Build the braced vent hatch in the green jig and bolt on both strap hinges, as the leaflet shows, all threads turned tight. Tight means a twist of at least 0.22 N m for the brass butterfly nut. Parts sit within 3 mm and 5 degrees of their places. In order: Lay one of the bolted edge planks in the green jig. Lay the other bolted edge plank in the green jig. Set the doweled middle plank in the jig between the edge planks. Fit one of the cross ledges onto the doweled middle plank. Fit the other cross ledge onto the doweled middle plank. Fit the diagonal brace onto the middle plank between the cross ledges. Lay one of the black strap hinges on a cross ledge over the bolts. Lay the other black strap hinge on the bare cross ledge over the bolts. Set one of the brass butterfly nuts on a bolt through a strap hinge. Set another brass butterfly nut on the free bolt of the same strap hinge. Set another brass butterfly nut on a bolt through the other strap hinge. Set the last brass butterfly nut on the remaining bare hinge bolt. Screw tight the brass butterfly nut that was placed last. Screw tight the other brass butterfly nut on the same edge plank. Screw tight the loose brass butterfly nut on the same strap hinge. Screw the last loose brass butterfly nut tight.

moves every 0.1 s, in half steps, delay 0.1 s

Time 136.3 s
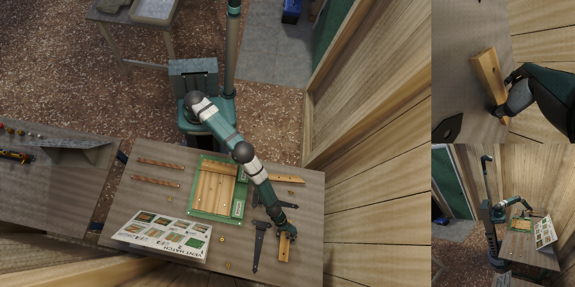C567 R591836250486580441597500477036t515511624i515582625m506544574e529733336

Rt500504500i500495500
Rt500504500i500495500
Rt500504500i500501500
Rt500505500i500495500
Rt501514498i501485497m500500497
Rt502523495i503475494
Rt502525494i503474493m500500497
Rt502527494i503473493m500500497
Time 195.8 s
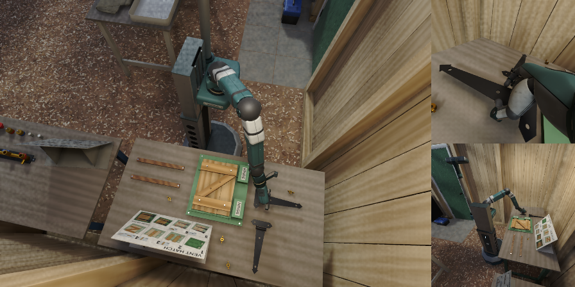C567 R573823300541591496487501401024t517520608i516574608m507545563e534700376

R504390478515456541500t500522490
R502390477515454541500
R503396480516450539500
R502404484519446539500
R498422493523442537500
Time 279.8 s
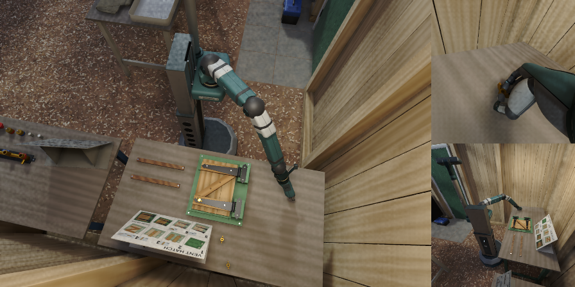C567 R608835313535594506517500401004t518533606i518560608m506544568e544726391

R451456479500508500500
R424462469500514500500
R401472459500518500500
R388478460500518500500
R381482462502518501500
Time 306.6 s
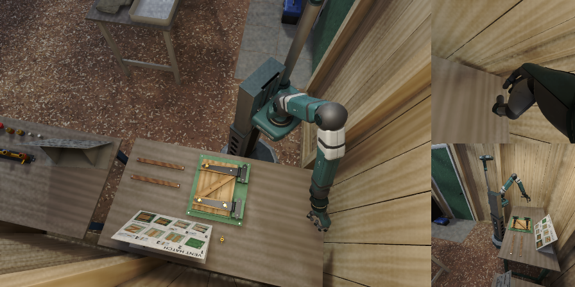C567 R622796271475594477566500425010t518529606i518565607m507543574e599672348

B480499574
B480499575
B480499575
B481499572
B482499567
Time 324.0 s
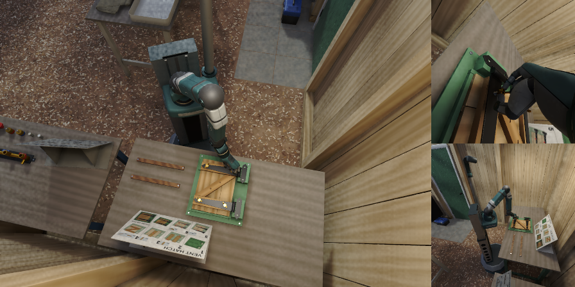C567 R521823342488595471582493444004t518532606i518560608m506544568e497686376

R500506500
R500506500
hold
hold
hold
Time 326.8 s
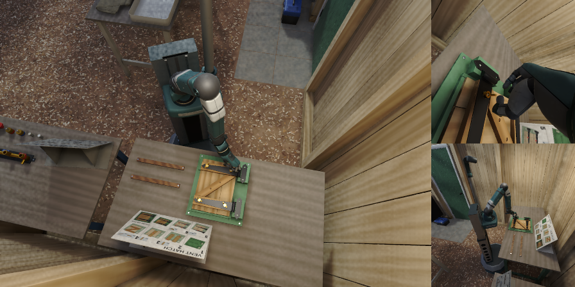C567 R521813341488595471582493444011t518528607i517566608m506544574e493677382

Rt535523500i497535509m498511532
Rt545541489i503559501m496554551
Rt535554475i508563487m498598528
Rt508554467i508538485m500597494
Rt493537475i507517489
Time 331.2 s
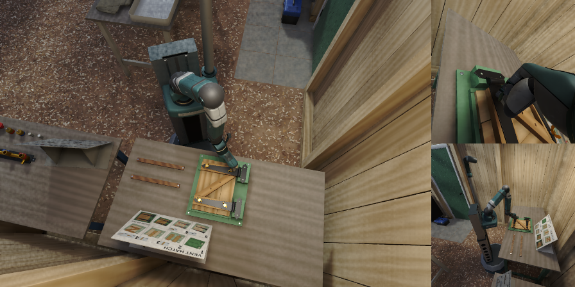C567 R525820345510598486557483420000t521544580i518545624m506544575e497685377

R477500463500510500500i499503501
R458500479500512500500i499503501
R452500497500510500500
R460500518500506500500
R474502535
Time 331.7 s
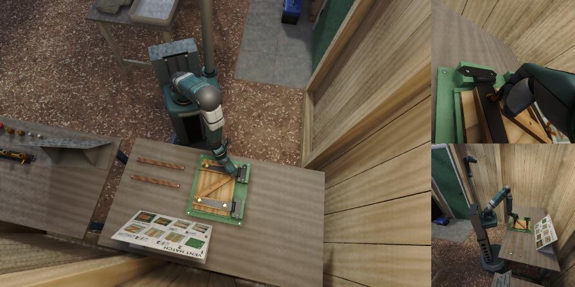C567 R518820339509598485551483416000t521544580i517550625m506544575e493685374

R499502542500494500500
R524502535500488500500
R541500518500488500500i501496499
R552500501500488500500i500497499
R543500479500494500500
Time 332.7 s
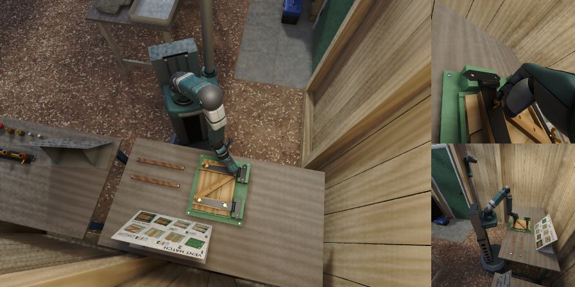C567 R522820339509598485553483417000t521544580i517547624m506544575e494685374

R464500525
R483502540500498500500
R512502541500492500500i500497499
R535502531500488500500i501495499
R547500510500488500500
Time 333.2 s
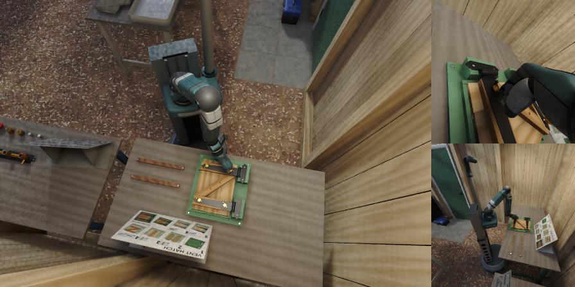C567 R518820346510598485553483417000t521544580i517551625m506544575e495685375

R550500490500490500500i501495498
R534500471500496500500i500501500
R511500458500504500500
R484500461500508500500i499506502
R463500473500512500500i499505502
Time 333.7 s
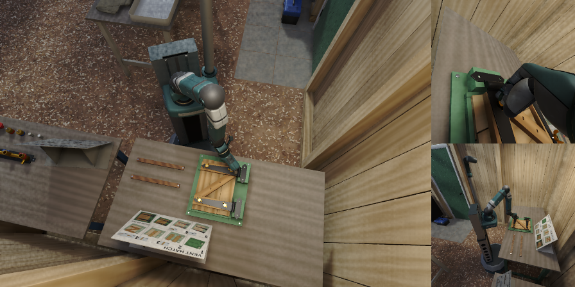C567 R526820342510598486556483419000t521544580i518544623m506544575e497686376

R455500494500512500500i499506502
R455500514500508500500i499506502
R471500533500502500500i499504501
R494500542500496500500i500496498
R520502537500490500500i501492497
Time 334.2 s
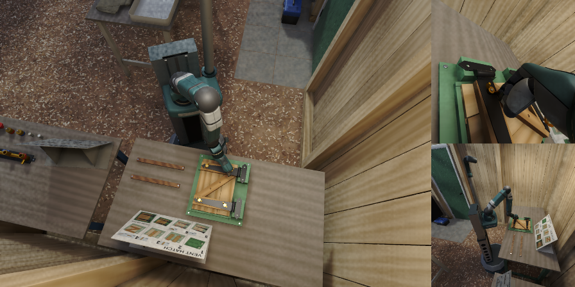C567 R516820343509598485551483416000t521544580i516556627m506544575e493685374

R541502522500486500500i501491497
R550500502500488500500i501493498
R546500484500492500500i500501501
R525500469500498500500i499502501
R503502465500504500500i500501500
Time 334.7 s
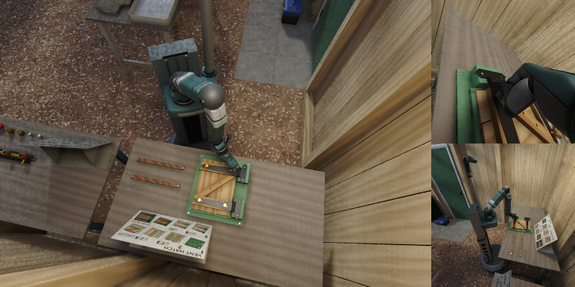C567 R525821345510598486558483420000t521544580i518545623m506544575e498686376

R487500473500506500500i500499499
R479500485500506500500
R485500494500504500500
hold
hold
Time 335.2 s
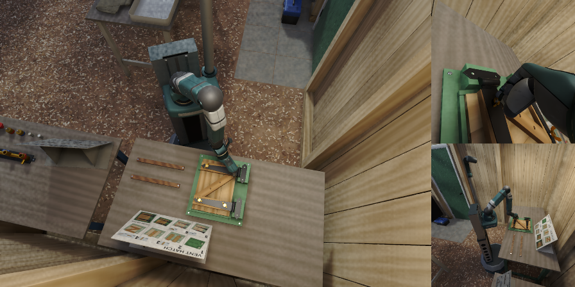C567 R523821340509598485554483418000t521544580i518544622m506544575e495686375

Ri500499500
Ri500498499
R492500497500502500500i501496499
R488500496500504500500i501495498
R487500498i501495498
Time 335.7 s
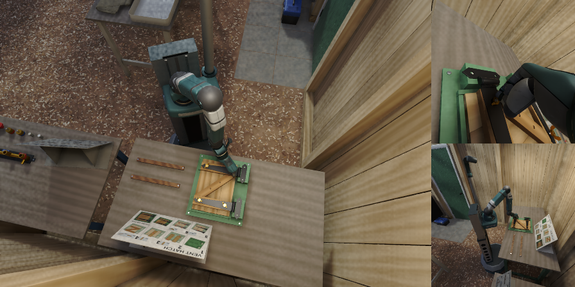C567 R522821339509598485553483417000t521544580i518543622m506544575e495686374

R487500501500502500500i501494497
R486500502500502500500
R486500505500502500500
R485500507
R486500509
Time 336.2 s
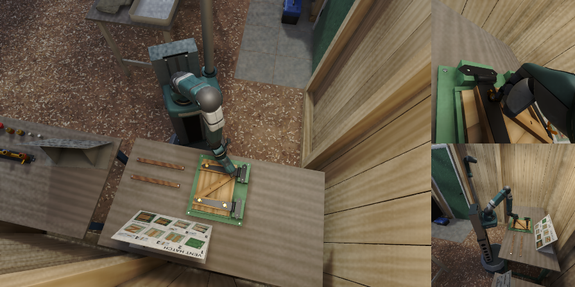C567 R520821339509598485552482416000t521544580i519541621m506544575e494686374

R489502512
R491502513
R492500514
R495500514
R499500514
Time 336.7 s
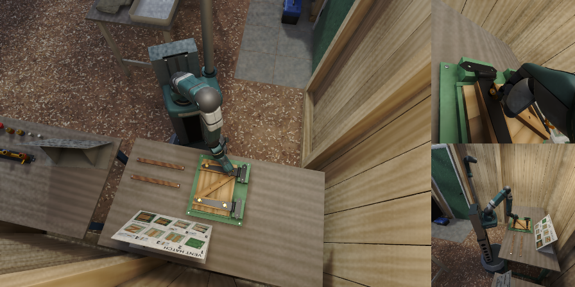C567 R517821341509598485551482416000t521544580i519541622m506544575e493686374

R501500516
R502500514500498500500
R506500512
R507500510500496500500
R510500507i499500500
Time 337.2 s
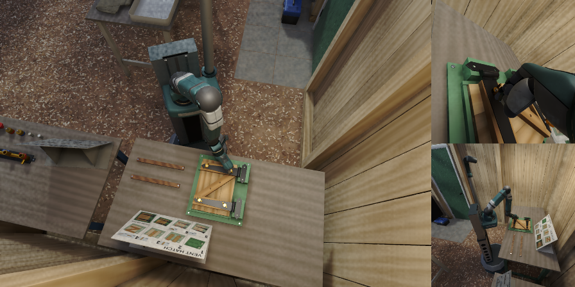C567 R517821344509598485552482417000t521544580i519537620m506544575e494686374

R511500506500498500500
R511500506500498500500i499501500
R512500504500496500500i499501500
R513500502i499502501
R512500501500498500500
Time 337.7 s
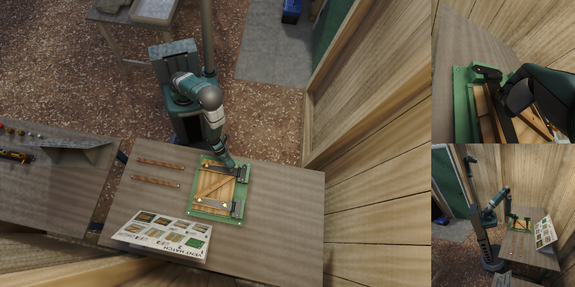C567 R520821346510598485555482418000t521544580i519537619m506544575e496686376

R511500498500498500500
R514502495500498500500i498502501
R513502492500498500500i498503502
R512500491i498504502
R510500490i498504502
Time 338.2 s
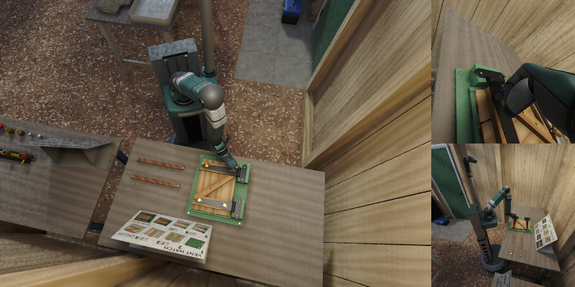C567 R523821346510598486557483419000t521544580i519536619m506544575e497686376

R507500488i497505502
R506500485i498505502
R506500482i497506503
R503502482500502500500i497508504
R500502483
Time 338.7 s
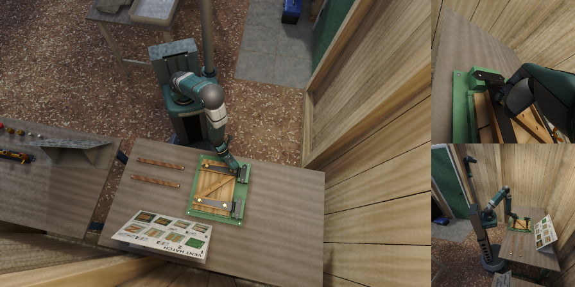C567 R525821344510599486557483419000t521544580i520533617m506544575e497686376

R497502483500502500500i496510505
R501502498500500500500
R504502501i495512506
Ri495512506
Ri494513506
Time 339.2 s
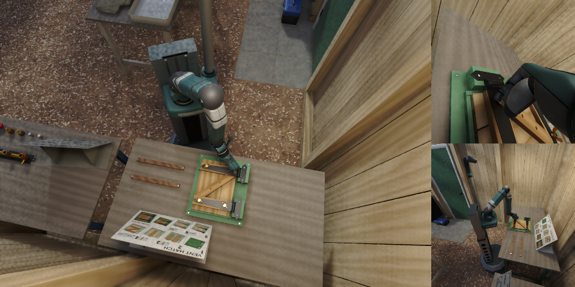C567 R525820343510599486556483419000t521544580i520534617m506544575e497685376

hold
Ri494514506
Ri494514506
R499504502498500499500i494515506
R492504511
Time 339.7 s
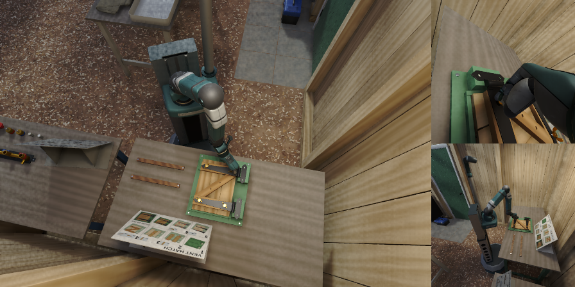C567 R524820344510599486556483419000t521544580i519537618m506544575e497685376

R492504511i494513506
Ri494511504
R500504493
R505504486i495506502
R505504486
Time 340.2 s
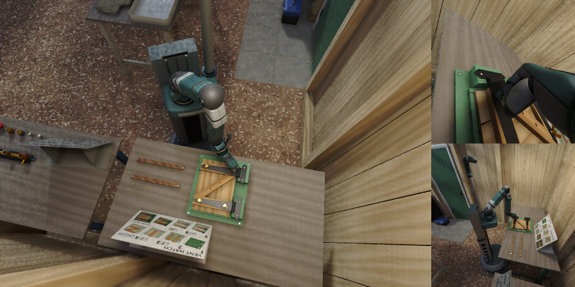C567 R523820345510598486556483419000t521544580i518542621m506544575e497685376

R504504488i496506503
R504502488i496506502
R504502488
R504502488
R504502491i495510504
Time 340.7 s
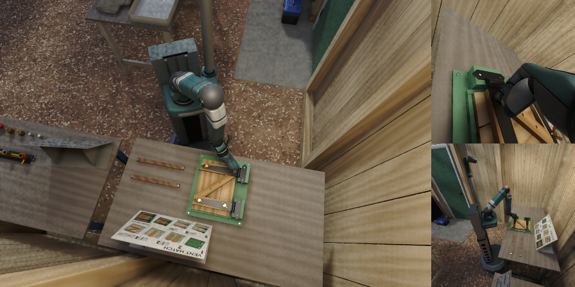C567 R524821344510599486556483419000t521544580i520536619m506544575e497686376

R503502490
R504502488
R504502488i495512505
R504502488
R504502488i494513506
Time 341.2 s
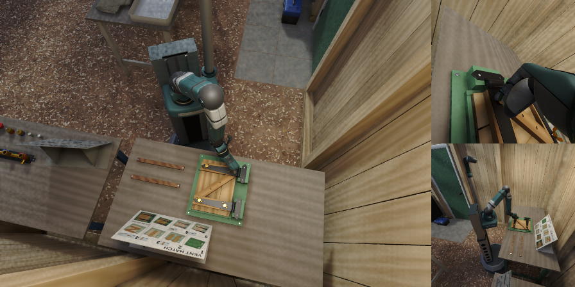C567 R524821343510599486556483419000t521544580i520534617m506544575e497686376

R504500488500502500500i494514507
Ri494515507
R503502490
hold
R503502490i494516507
Ri493517507
hold
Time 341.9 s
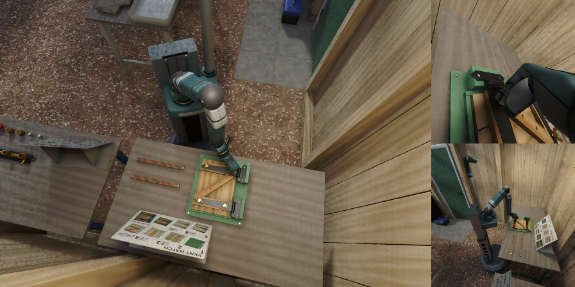C567 R525821343510599486556483419000t521544580i520534617m506544575e497686376

Ri493518508
hold
Ri493518508
Ri493518507
R504502488
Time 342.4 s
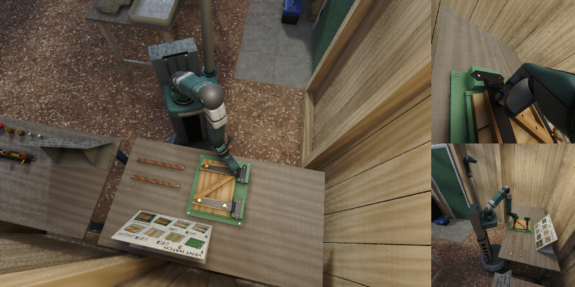C567 R525821343510599486556483419000t521544580i520535618m506544575e497686376

R503502485i493518507
R505502484i492520507
R505502484
R506502482i492521508
Ri492523509
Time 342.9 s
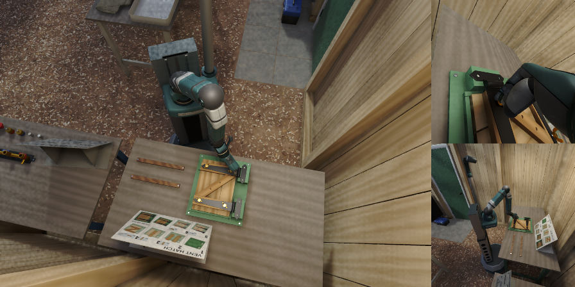C567 R525821342510599486556483419000t521544580i520533616m506544575e497686376

R505502484i491523509
hold
Ri491524510
hold
Ri491525510
hold
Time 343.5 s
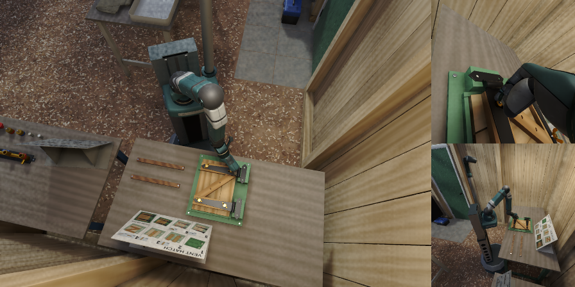C567 R525820342509599486556483419000t521544580i520533617m506544575e497685376

Ri491525509
Ri491526510
R505504486
R506504485i491527510
R506504482
R507504480
R507504480i490528511
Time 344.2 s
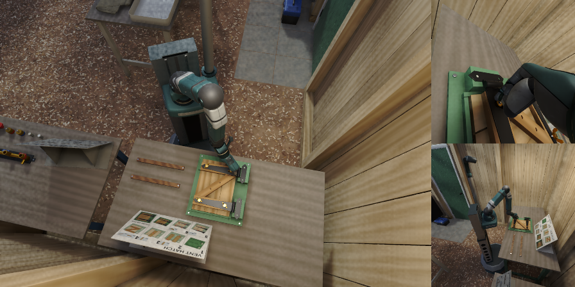C567 R525820342509599486556483419000t521544580i520533616m506544575e497686376

R508504479i490529511
R508502479
Ri490530511
R507502480i490531512
Ri489532512
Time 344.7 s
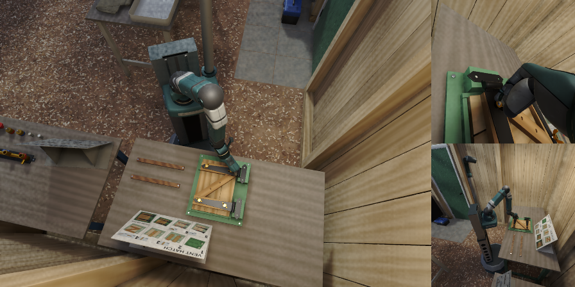C567 R525821341509599487556484419000t521544580i521531614m506544575e496686376

hold
Ri489533513
Ri489533513
hold
Ri489533512
Ri489534512
hold
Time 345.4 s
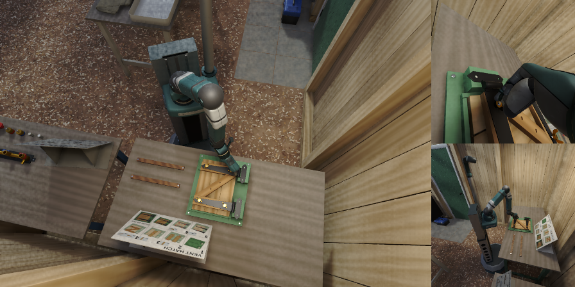C567 R525821341509599487556484419000t521544580i521531614m506544575e496686376

R510502480
hold
R511502478
hold
R511502478
Ri489535514
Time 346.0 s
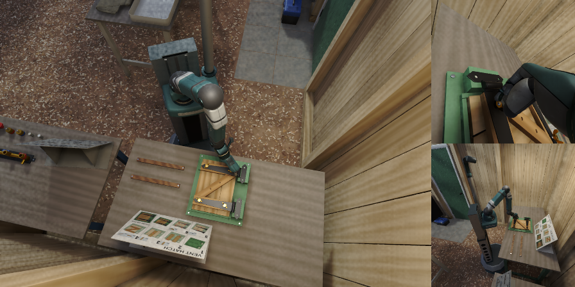C567 R525821340509599487556484419000t521544580i521531613m506544575e497686376

hold
hold
R509502477i489536513
hold
Ri488537513
Ri488538514
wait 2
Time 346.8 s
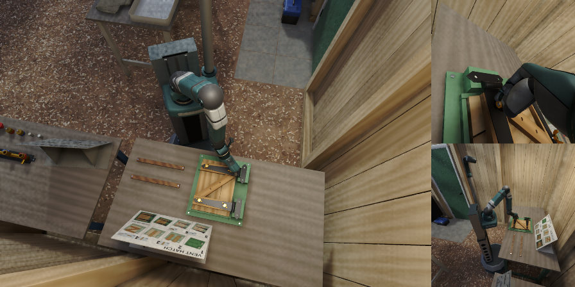C567 R525821340509599487556484419000t521544580i521530613m506544575e497686376

R503500482
R499500484498502499500
R495502486i488538514
R493500485498502499500
R497486483498502499500i489535512
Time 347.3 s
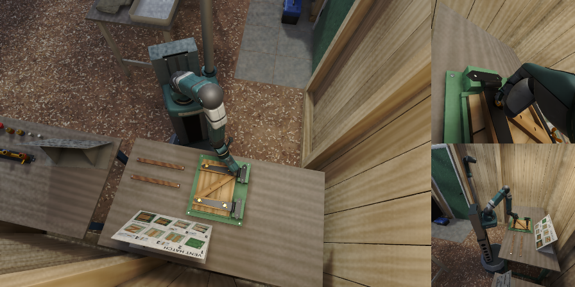C567 R524820341509599487555484418000t521544580i520535617m506544575e496685376

R503470472
R496464452500508500500i493522505
R481460431500514500500i501492499
R469462407500516500500i502485498
R460470389500518500500i502486498
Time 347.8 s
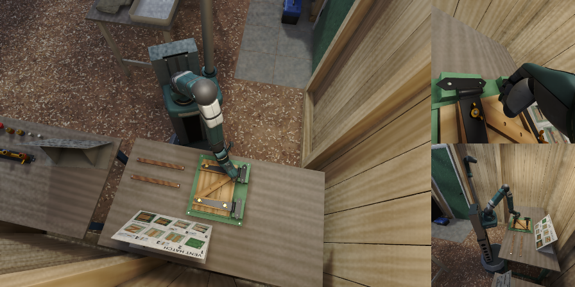C567 R521811325508599485547483413000t521544580i516558627m506544575e488679377

R453476388500520500500i501493499
R448480395498520499500i501495499
R449492408498516499500i501495499
R454504421499514502500
R462518440499510502500
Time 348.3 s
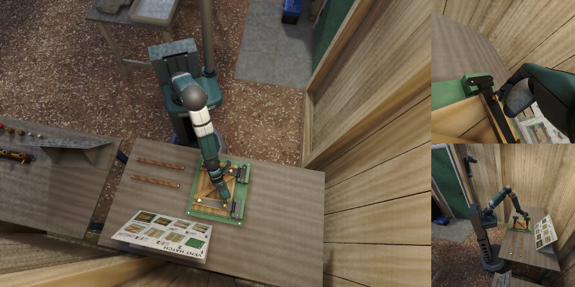C567 R509807298506599484532483407000t521544580i517548625m506544575e480682370

R474528458499506502500
R483530475500504500500
R492526487
R496516495
hold
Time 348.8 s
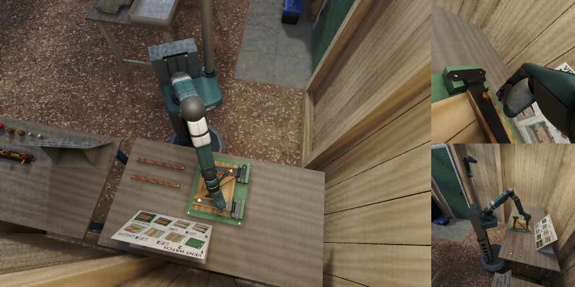C567 R506814292505599484529483406000t521544580i517548624m506544575e479688365

R497500500498500499500
hold
hold
hold
R502510504
R502520507500498500500
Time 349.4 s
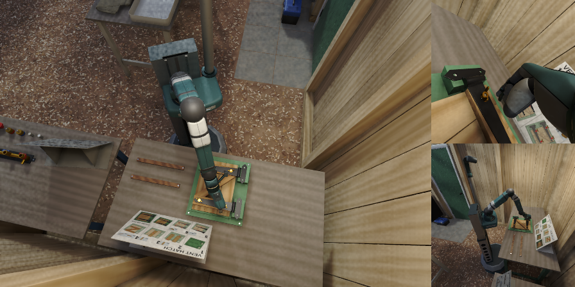C567 R506814291505598483529483406000t521544580i517548624m506544575e479689365

R502526504
R500524503
R498516509
R499506519500498500500
R513500527500496500500
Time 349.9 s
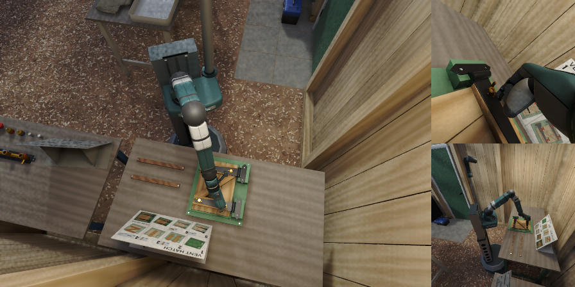C567 R506820294505598483530483406000t521544580i517548624m506544575e480692363

R527500527500494500500
R539500511500492500500i500498499
R546502494500492500500i500498499
R537502473i500498499
R518500459i500500501
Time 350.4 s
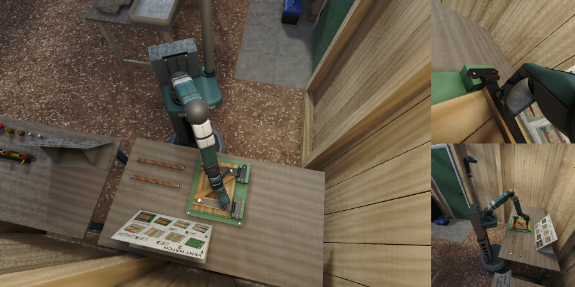C567 R513820297506598484535482408000t521544580i518545623m506544575e484692364

R490500460500504500500
R466500472500508500500
R453500493500508500500i499503501
R453500513500508500500
R466500532i499503501
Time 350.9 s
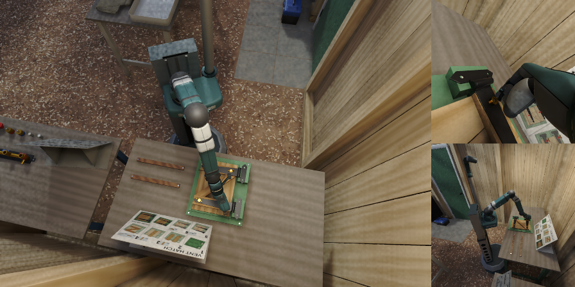C567 R510820289505598483531483407000t521544580i518545624m506544575e481695362

R488502543500500500500i500502501
R516502539500494500500
R538500526502490501500
R546500504502490501500i500498499
R545502483500494500500
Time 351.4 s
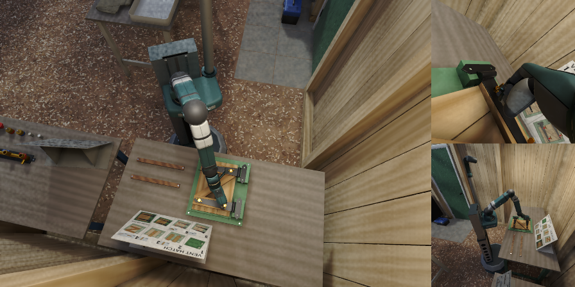C567 R510820298506599484534483407000t521544580i517549625m506544575e483692364

R531500465
R508500456500502500500i499502501
R480500463500506500500
R458500479500508500500i499503501
R453500503500508500500i499505502
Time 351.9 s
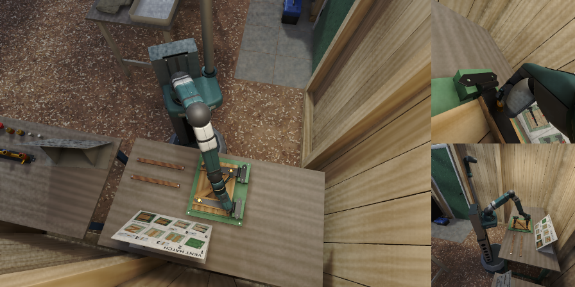C567 R512820290506599484533483407000t521544580i518545623m506544575e482695362

R456500522500506500500i499505502
R475500537
R498500543500498500500
R525500533500494500500i500499500
R544502518500490500500
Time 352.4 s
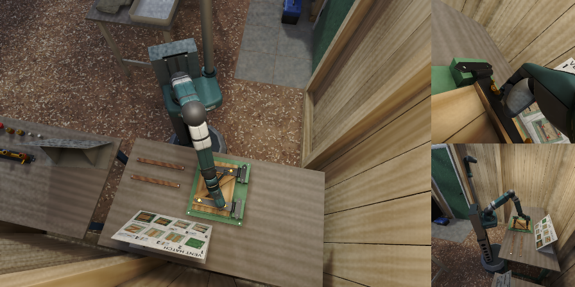C567 R506820296505599484530483406000t521544580i516554626m506544575e480692363

R549502494500490500500i500498499
R549502474i500497499
R524500461
R495500456500504500500i500501500
R469498467500508500500
